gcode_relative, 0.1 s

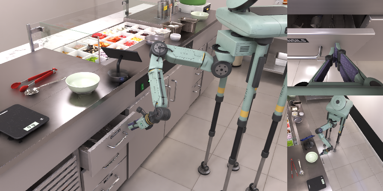R 743 25 659, 54 -54 -65, -71 -70 0, 0. Camera 1029 1302 1634, -23 -83 -50, -97 25 3

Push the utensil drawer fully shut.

G91 G1 X7.8 Y-6.8 Z0.0
